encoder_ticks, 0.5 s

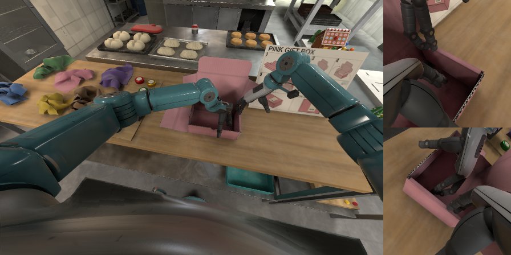R joints 71 26 -60 68 77 -87 -53, 548 -184 103, -2 -33 -94, 5 94 -33, 96, tips 15 -12 123, 21 104 125, 4 110 124. L joints 68 11 -79 77 68 -62 46, 463 -72 51, -47 -23 -85, -83 45 33, 96, tips 15 12 123, 21 -102 125, 4 -106 125. Torso joints 348. Base. Camera 123 14 542, 54 11 -83, 19 -98 0
2857,2346,1370,2817,2920,1054,1449,96,15,-12,123,21,104,125,4,110,124,2823,2170,1154,2919,2826,1348,2567,96,15,12,123,21,-102,125,4,-106,125,348,0,0,2048

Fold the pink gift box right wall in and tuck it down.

2857,2345,1365,2816,2913,1053,1452,96,16,-12,123,21,106,123,5,102,125,2821,2171,1153,2919,2825,1349,2566,96,15,12,123,22,-106,125,4,-106,126,348,0,0,2048
